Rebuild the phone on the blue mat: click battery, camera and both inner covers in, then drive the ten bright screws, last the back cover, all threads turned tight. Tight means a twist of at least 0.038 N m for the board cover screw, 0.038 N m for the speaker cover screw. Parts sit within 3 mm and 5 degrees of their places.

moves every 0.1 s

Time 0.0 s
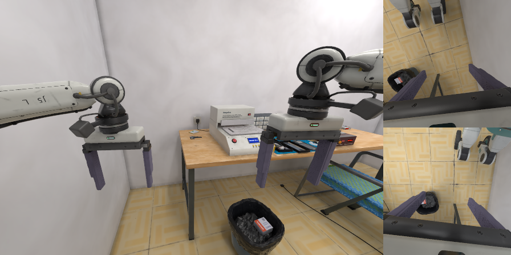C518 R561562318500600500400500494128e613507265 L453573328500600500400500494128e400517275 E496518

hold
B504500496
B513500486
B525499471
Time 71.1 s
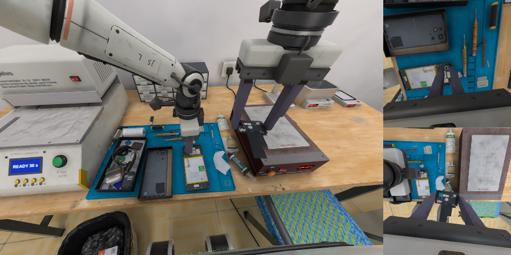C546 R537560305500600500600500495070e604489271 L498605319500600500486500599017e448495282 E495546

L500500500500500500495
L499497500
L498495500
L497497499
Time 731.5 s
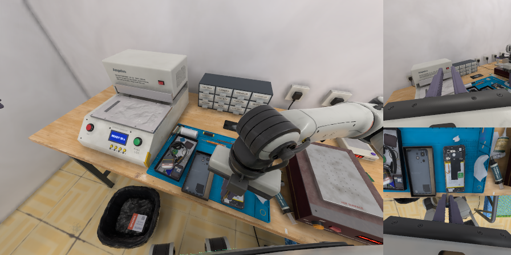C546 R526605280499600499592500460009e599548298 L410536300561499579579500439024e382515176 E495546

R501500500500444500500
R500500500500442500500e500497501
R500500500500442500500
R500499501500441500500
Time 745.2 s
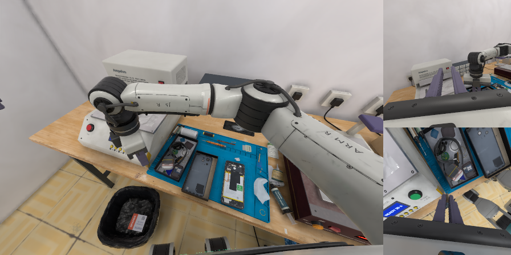C546 R459607307499600500552501414009e535543303 L410537300561499579579500439024e382515176 E495546

R500500500
R500496500
R500493500
R500493500
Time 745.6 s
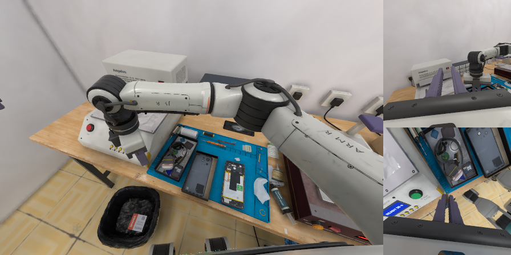C546 R459606307499600500552501414009e534542303 L410537300561499579579500439024e382515176 E495546

R500495500
hold
R500499500
hold
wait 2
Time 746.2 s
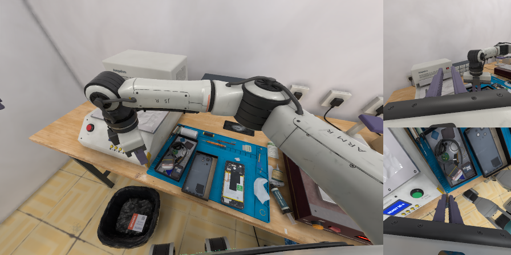C546 R459604307499600500552501414009e534541303 L410537300561499579579500439024e382515176 E495546

R501486499
R502473499
R502471498
R501477498
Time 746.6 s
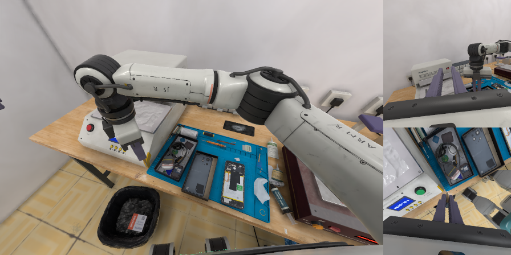C546 R459595306499600500552501414009e535537303 L410537300561499579579500439024e382515176 E495546

R500484499
R500490500
R500495500
hold
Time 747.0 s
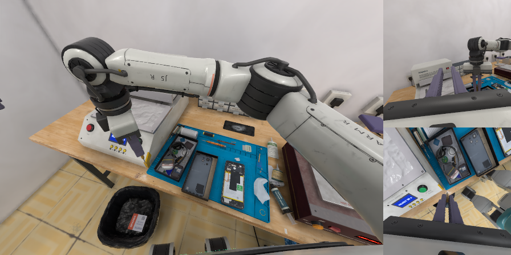C546 R459590306499600500552501414009e534534303 L410537300561499579579500439024e382515176 E495546

hold
hold
B500500496
B500500484
B500500469
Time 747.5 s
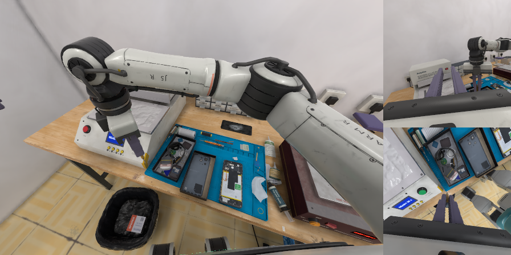C546 R460590306499600500552501414009e533534303 L410537300561499579579500439024e382515175 E495546

R501500501 L501500501 B500500454
L501500501 B500500442
R501500500 L501500501 B500500435
B500500432
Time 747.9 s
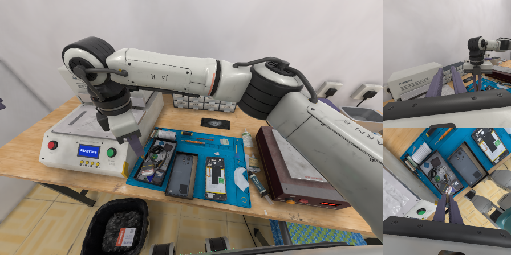C546 R460590306499600500552501414009e532534303 L410537301561499579579500439024e383515173 E495546

B500500434
B500500441
B500500451
B500500464
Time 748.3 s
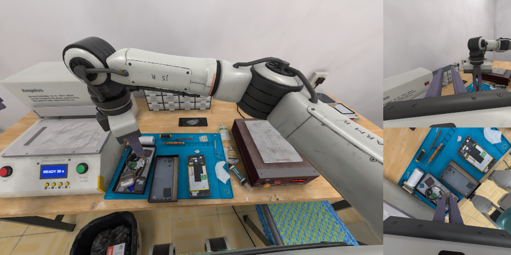C546 R460590306499600500552501414009e533534303 L410537301561499579579500439024e382515175 E495546

B500500480
L499500499
R499500499
L499500499
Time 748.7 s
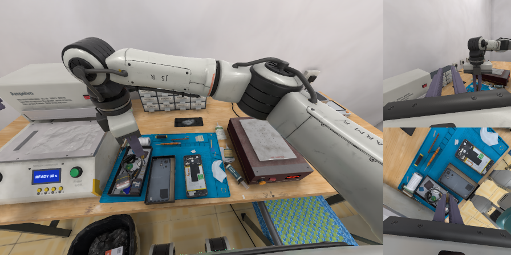C546 R460590306499600500552501415009e535534303 L410537300561499579579500439024e382515177 E495546

hold
hold
R506501497500477500500
R513502494500454500500
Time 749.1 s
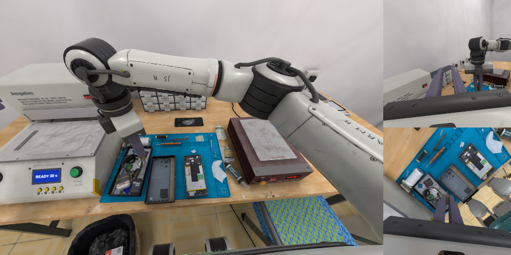C546 R461591305499600500571501429009e536534303 L410537300561499579579500439024e382515176 E495546

R516503492500446500500
R516503492500446500500
R515502492500446500500
R515502492500446499500
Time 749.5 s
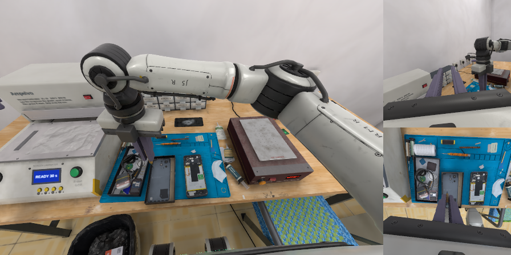C546 R468592302499600500600501504009e543536305 L410537300561499579579500439024e382515176 E495546

R516502493500445499500
R516503493500445500500
R515503493499446500500
R515503493500446499500
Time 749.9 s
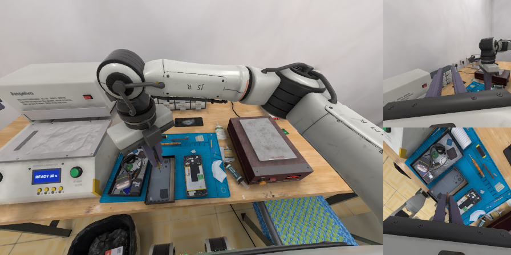C546 R475593298500600499564501577009e548537307 L410537300561499579579500439024e382515176 E495546

R515502493500446499500
R515502493500446500500e513494501
R515502493499446500500e515494501 Le500500500
R516502492499445500500
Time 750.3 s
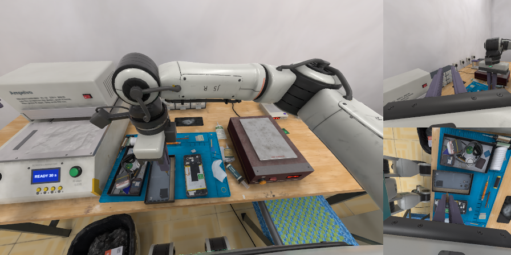C546 R482594295501600499486501599009e555536307 L410536300561499579579500439024e382515176 E495546

R515502493500445500500
R515504493500446500500
R514503493500446499500
R515502493500446499500
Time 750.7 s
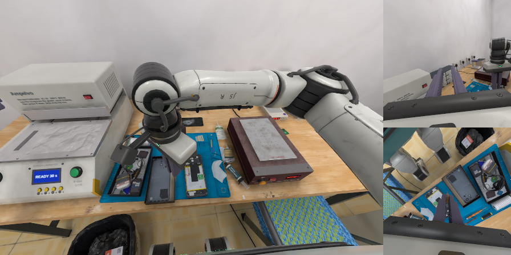C546 R488595292500600500424500565009e560538308 L410537300561499579579500439024e382515176 E495546

R515502492500446499500
R515503492500445500500
R515503493500445500500
R515503493500446499500
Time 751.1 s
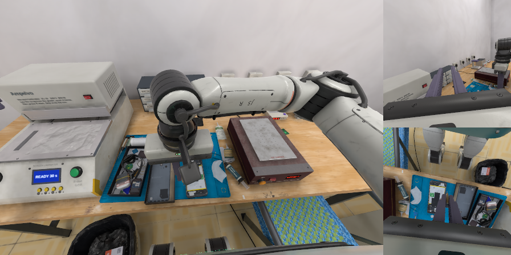C546 R495596289500600501403500477009e566540308 L410537300561499579579500439024e382515176 E495546

R514502493500446499500
R514502492500446499500
R514504492500446500500
R512505494500449500500
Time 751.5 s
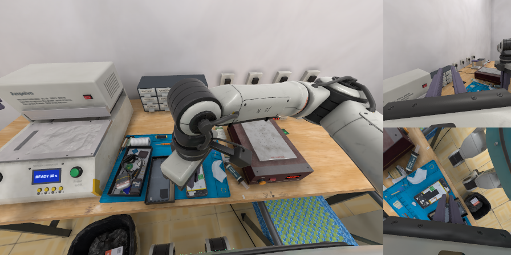C546 R502598285499600501450500413009e572542307 L410537300561499579579500439024e382515176 E495546

R508509496500468499500
R504512498500489499500
R502510499
R501506500
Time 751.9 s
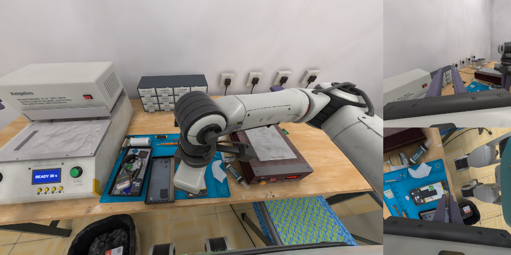C546 R503602285500600501468501405009e574545307 L410537300561499579579500439024e382515176 E495546

R500503500500500500500
hold
hold
hold
R500503500
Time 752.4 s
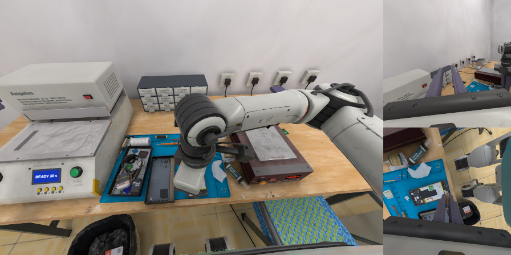C546 R503603285500600501468501405009e574546306 L410537300561499579579500439024e382515176 E495546

R501506500
R501506500
R500503500
R500502500
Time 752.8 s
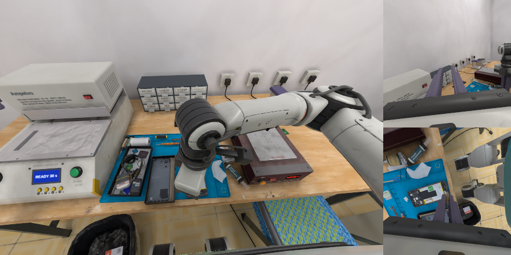C546 R503605285500600501468501405009e575547306 L410537300561499579579500439024e382515176 E495546

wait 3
R500500500
R500501500
hold
R501501499500504500500
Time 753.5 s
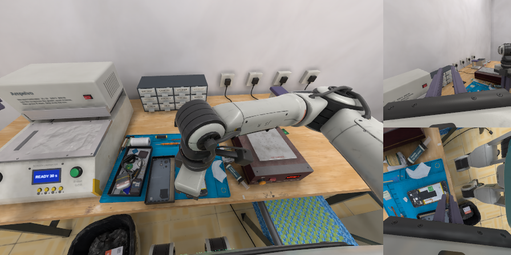C546 R504605285500600501468501405009e575547306 L410537300561499579579500439024e382515176 E495546

R501501499500524500500
R501502500500546500500
R500502501499557500500
R500502501499559500500
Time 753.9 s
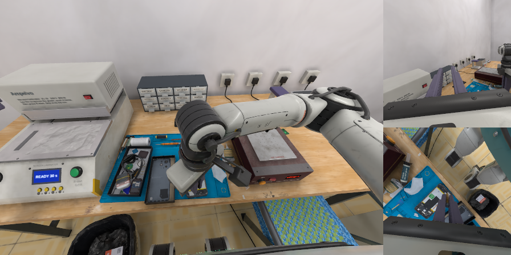C546 R504605285500600501421501439009e575548306 L410537300561499579579500439024e382515176 E495546

R500502500500559500500
R501502500500559500500
R501502500500559500500
R501502500500559500500
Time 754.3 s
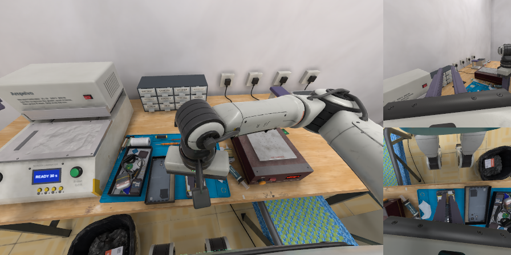C546 R504605285501600500403500523009e575549306 L410537300561499579579500439024e382515176 E495546

R501502500500559500500
R500502500500559500500
R500502499500559500500e501489501
R500502499500559500500
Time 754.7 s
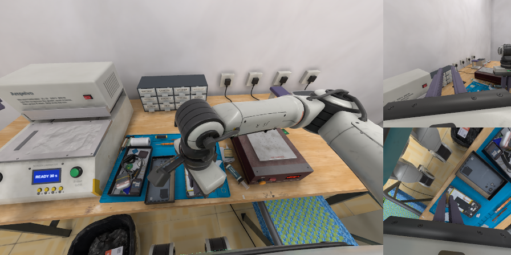C546 R504605285501600500447500585009e575547306 L410537300561499579579500439024e382515176 E495546

R501502499500559500500e501493500
R501502500499559500500
R501502500499559500500
R500502499500559500500
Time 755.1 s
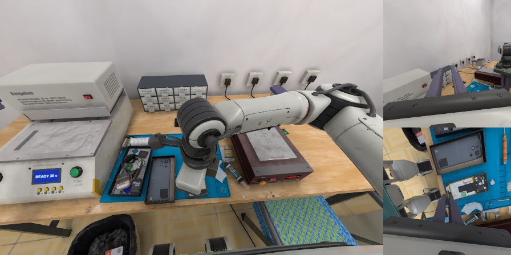C546 R504605285500600499542501591009e576546306 L410537300561499579579500439024e382515176 E495546

R500502499500559499500
R500502499499559499500
R500502499499559500500
R500502499500559500500
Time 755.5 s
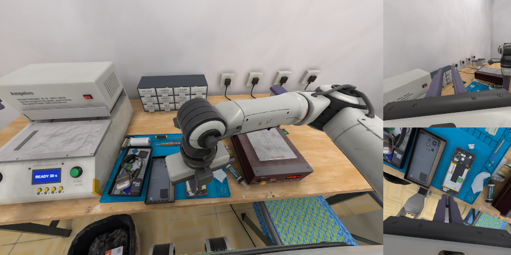C546 R504605285499600499597501524009e576546306 L410537300561499579579500439024e382515176 E495546

R500502499500559500500
R500502499499555500500
R500502500499535500500
hold
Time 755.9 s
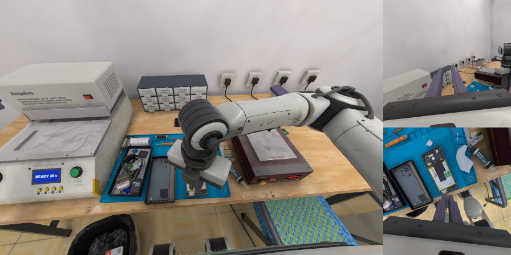C546 R504605285499600500589501455009e576547306 L410537300561499579579500439024e382515176 E495546

hold
hold
R500500499
R499499500500496500500
R499499500500476500500
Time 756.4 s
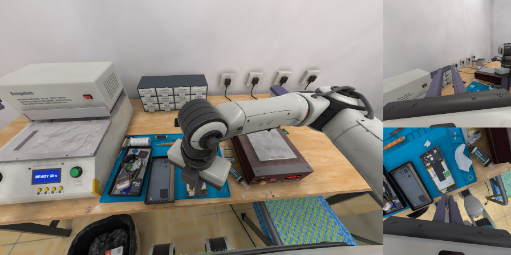C546 R504605284499600500588501453009e576547306 L410537300561499579579500439024e382515176 E495546

R500499500500454500500
R501499500500444500500
R500500500500442500500
R500500500500441500500
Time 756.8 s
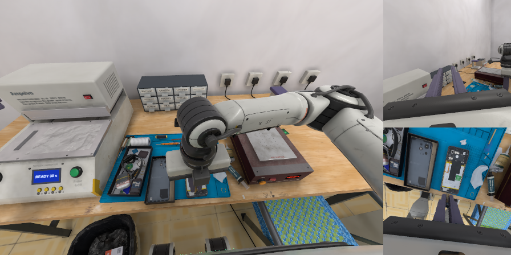C546 R504605284500600499596501529009e575547306 L410537300561499579579500439024e382515176 E495546

R500500500500441500500
R501500501500442500500
R501500501500442500500
R500500500500442500500
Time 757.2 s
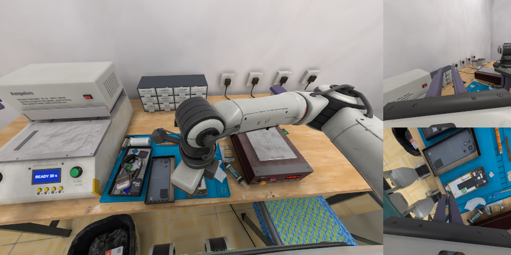C546 R504605285501600499537501593009e575546306 L410537300561499579579500439024e382515176 E495546

R500500500500441500500
R500500500500441500500
R500500500500442500500
R499500500500442500500
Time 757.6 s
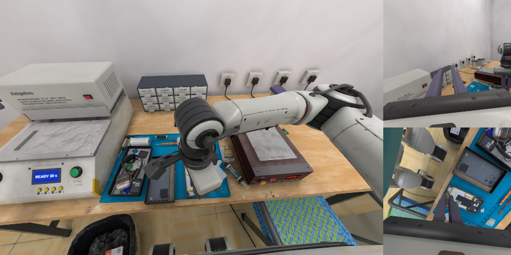C546 R504605285501600500451500587009e575546306 L410537300561499579579500439024e382515176 E495546

R499500500500441500500
R500500500500441500500
R500500500500442500500
R500500501500442500500
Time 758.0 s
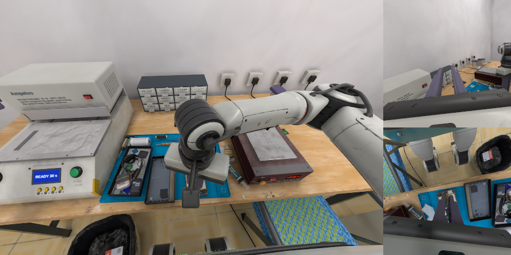C546 R504605285500600501401500517009e575546306 L410537300561499579579500439024e382515176 E495546

R500500500500442500500
R500500500500442500500
R499500500500442500500
R499500500500441499500
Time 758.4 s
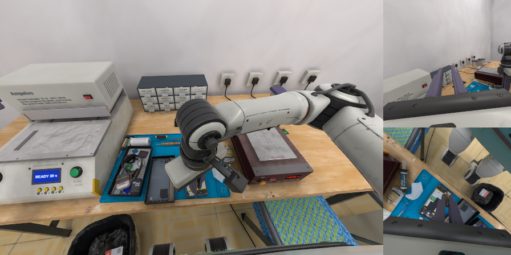C546 R504605285499600501425500434009e575546306 L410537300561499579579500439024e382515176 E495546

R500500500500445499500
R501501499500466500500
R501503499500493501500
R500503500500523500500
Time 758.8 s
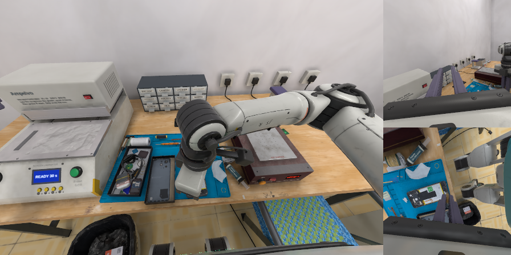C546 R504605284499600501466500406009e576546306 L410537300561499579579500439024e382515176 E495546

R500502500500547500500
R500502500500557500500
R501502500500559500500e499499500
R501502500500560500500
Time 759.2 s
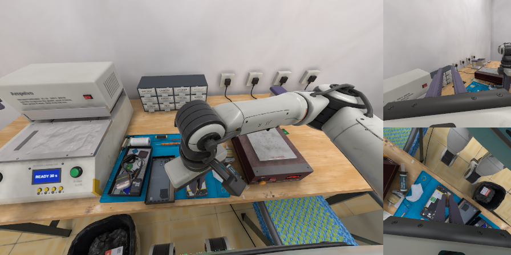C546 R504605285500600501410501457009e575546306 L410537300561499579579500439024e382515176 E495546

R501502500500560500500
R501502500499560500500
R501502500499560500500
R501502500500559500500
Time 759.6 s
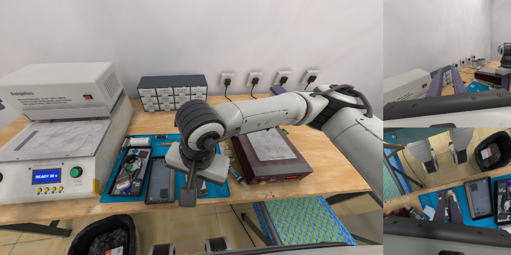C546 R504605285500600500410500543009e575546306 L410537300561499579579500439024e382515176 E495546

R501502499500559500500
R501502499499560500500
R501502499499560500500
R501502499499560499500
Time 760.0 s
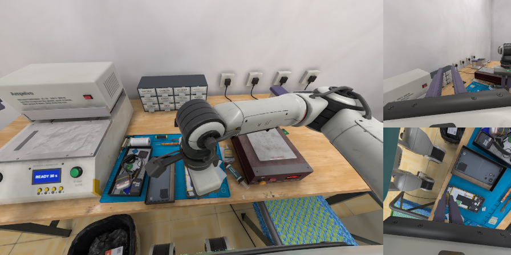C546 R504605285500600500477500597009e575547306 L410537300561499579579500439024e382515176 E495546

R500502499499559499500
R500502499500559500500
R500502499500560500500
R500502499499560500500
